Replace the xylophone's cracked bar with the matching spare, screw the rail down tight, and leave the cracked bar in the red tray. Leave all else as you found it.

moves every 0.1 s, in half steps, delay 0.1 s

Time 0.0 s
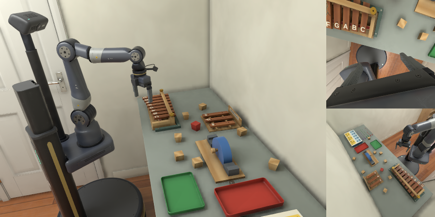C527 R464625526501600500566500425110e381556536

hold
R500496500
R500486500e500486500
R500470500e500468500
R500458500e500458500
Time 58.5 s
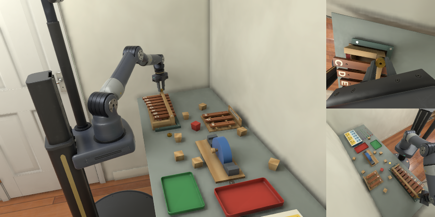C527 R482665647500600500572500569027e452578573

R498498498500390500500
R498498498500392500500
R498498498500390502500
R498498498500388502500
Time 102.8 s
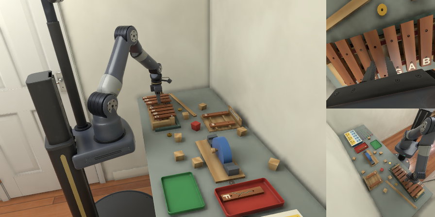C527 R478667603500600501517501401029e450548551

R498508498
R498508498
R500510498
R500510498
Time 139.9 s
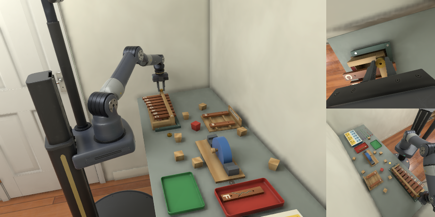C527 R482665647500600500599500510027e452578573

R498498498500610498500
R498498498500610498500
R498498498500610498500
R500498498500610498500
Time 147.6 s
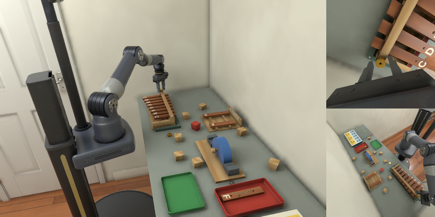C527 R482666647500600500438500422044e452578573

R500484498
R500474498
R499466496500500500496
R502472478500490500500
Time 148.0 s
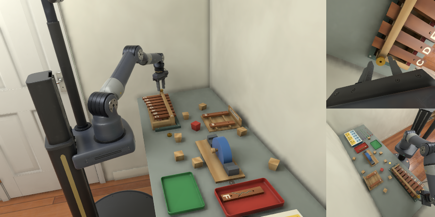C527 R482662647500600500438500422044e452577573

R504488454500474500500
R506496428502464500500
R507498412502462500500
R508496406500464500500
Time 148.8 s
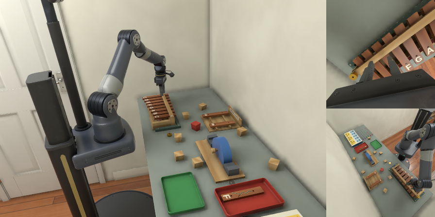C527 R485660616500600500482500402040e452554556

R507498402500462502500
R508498404500462500500
R508498404498462500500
R509498402498460500500
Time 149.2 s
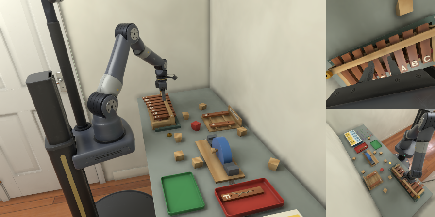C527 R487660595500600501511501401040e452544545

R508498404500462500500
R509498402500462500500
R508498404500460500500
R508498404500460500500
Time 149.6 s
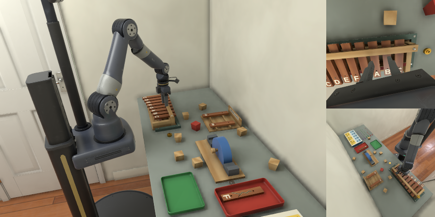C527 R490660574500600501539501408040e452538534

R508500406498462500500
R508500406498462500500
R508498404500462500500
R508500404500462500500
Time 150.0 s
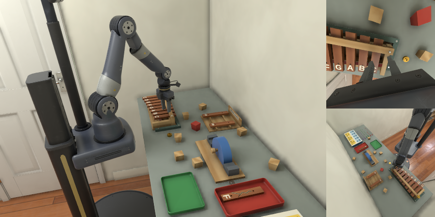C527 R492660554500600501564500423040e452534523

R508506404498460500500
R507518410498460500500
R505530422500462502500
R505548436500462500500
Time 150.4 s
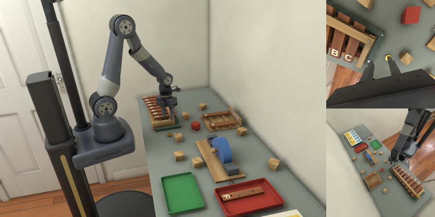C527 R494662534500600501583500445040e453532514

R504560456500462500500
R502556476498462500500
R500546488498464500500
R499528496500474500500
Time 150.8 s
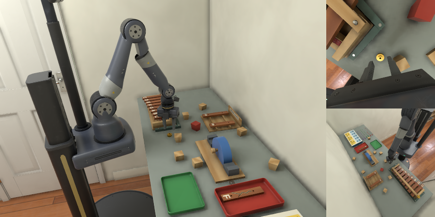C527 R495674525500600500595500470040e464537513

R500512498
hold
hold
hold
hold
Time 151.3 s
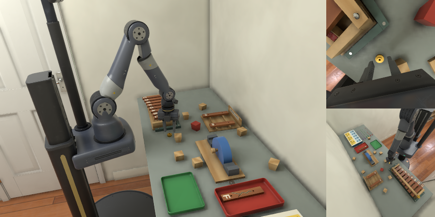C527 R495677525499600500598501478040e468539514

hold
R498502500
R498506500
R498508500
R498510500500500498500
R498510500
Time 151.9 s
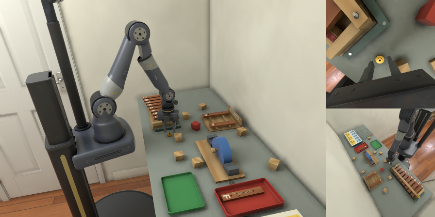C527 R495678525499600500598501478040e469540515

R498512500
R498512498
R500510498
R500510500
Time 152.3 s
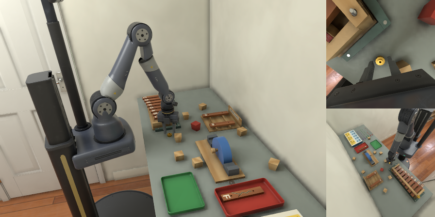C527 R494681525500600500598500478040e471542516

R500510500
R498510498
R498506498
R498504500
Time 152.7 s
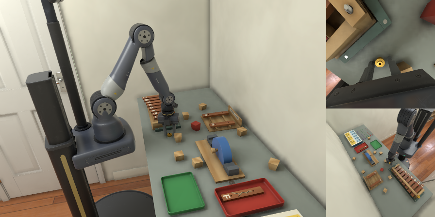C527 R494683525500600500598500478040e473543516

hold
hold
R500498498500500500479
hold
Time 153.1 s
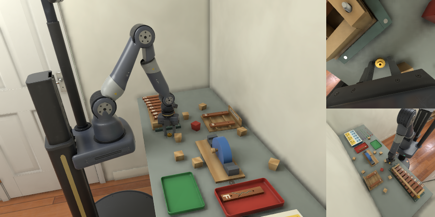C527 R494684525500600500598500478040e473544517

hold
hold
hold
hold
R498492500500500500504
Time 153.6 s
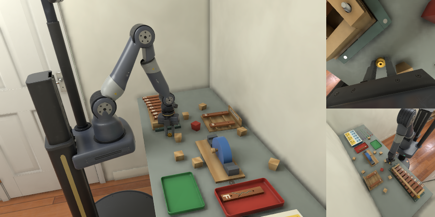C527 R494684525500600500598500478026e473544517

R498484500
R498472500
R500458500
R499442508500498500500
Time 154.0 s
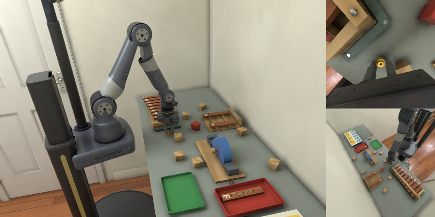C527 R494679525500600500598500478026e470541516

R494432521500496500500
R488436547500490500500
R481450574500486500500
R475472595500482500500
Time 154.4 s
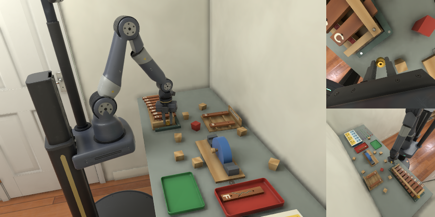C527 R492666533500600500599500483026e458534514

R474490603500480500500
R473498609502478500500
R473500609502478500500
R473500609502478502500
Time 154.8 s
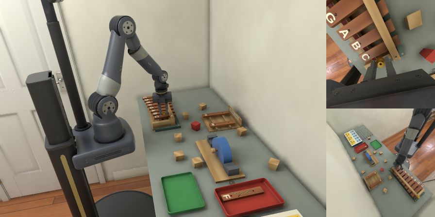C527 R486663556501600500600499498026e452534523

R473502609502478502500
R475502609502480500500
R476502605500484500500
R479508584500490500500
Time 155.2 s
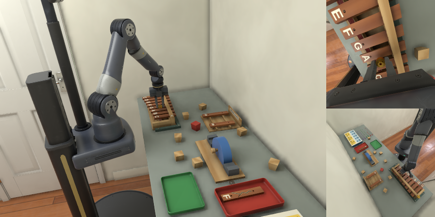C527 R480663580500600500599500514026e450538536

R486514560502494500500
R493518531502496500500
R499520508
R500516498
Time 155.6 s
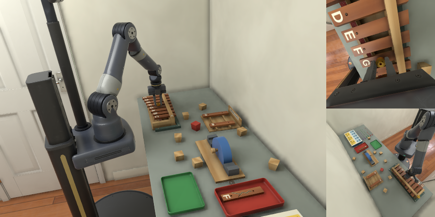C527 R478667591500600500598500518026e449543545

R501510496
R498504498
R498502498500500500514
hold
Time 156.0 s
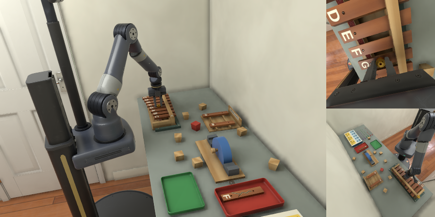C527 R478669591500600500598500518028e450545546

hold
hold
R500498498
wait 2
R501490496494500497500
R501482496485500495500
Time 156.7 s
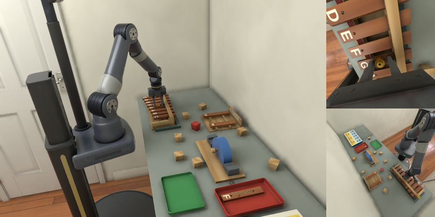C527 R478669591500600499598500518040e450545546

R498480498474500496500
R499482496468500495500
R501484496466500494500
R501486496466500494500
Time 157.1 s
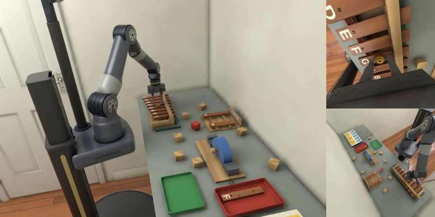C527 R478665591504598479598500518040e448546550

R499488496466500494500
R499490496466500494500
R501492496466500494500
R501494496467500492500
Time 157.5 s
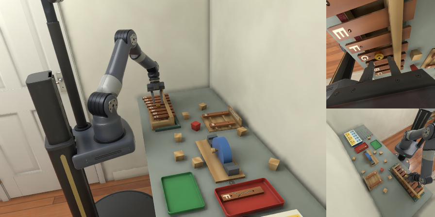C527 R477663591508589455598500518040e447553558

R499498496467500492500
R499500496466500494500
R498504498472500495500
R498506498482500497500
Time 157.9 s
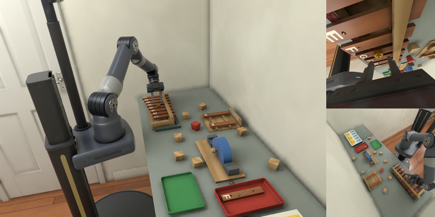C527 R477663590512575435598500518040e447563567

R501504496
R501500496498500500500
hold
hold
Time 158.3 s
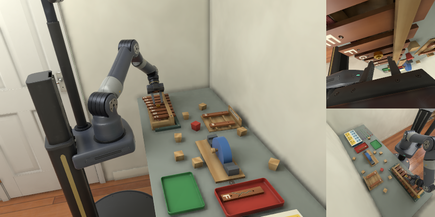C527 R477664590513571430598500518040e447568570

hold
R498502498
R498506498500498500500
R499510496
R499510496
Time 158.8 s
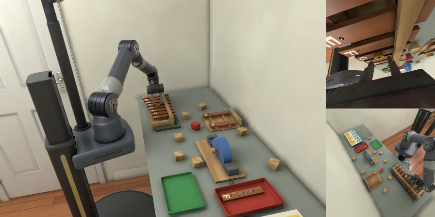C527 R477665590513571430598500519040e447568570

R499508496
R498510498
R498510498
hold
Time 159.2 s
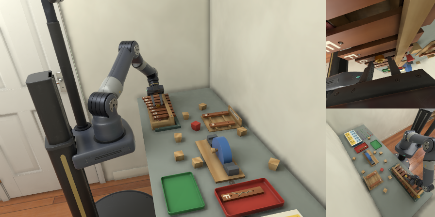C527 R477667590514571430598500519040e447570571

R500502498
R500500498500500500479
hold
hold
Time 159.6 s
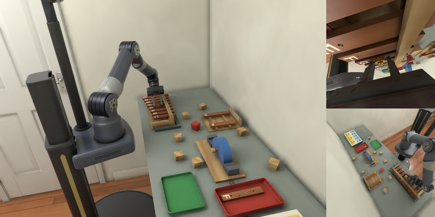C527 R477668590514570430598500519033e448570571

hold
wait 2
R498490498
R498484498502500500504
R498486498508500501500
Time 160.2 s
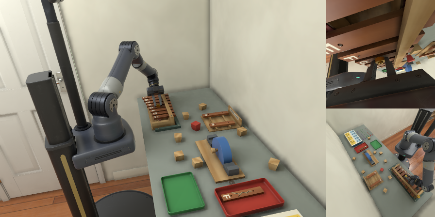C527 R477667590514570430598500519026e448570571

R500490498516500503500
R500492498526500504500
R500494498532500505500
R501494496535500506500
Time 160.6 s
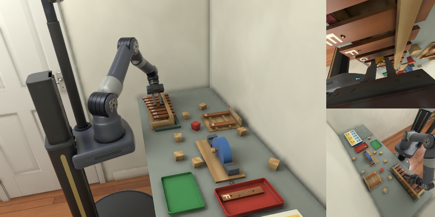C527 R477665590512578439598500519026e447563566

R498494498535500508500
R498496498533500508500
R500496498534500506500
R500496498535500506500
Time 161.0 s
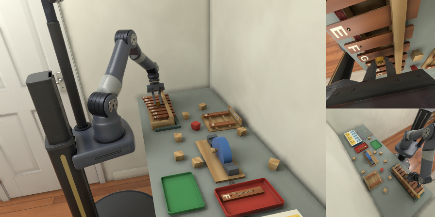C527 R477665590508592461598500519026e448552557

R498498498535500506500
R498498498533500508500
R498498500533500508500
R500498500533500508500
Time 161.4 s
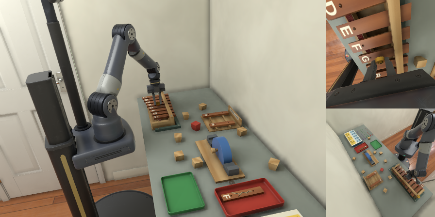C527 R477664589503599486598500519026e448544547

R498498498534500506500
R498498498535500506500
R498498500534500506500
R500498500535500508500
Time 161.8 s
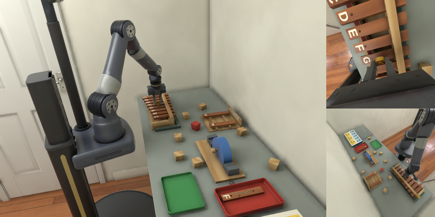C527 R477664590498599511598500519026e449540539

R500498500533500508500
R498500498534500506500
R498500500535500506500
R500500500535500508500
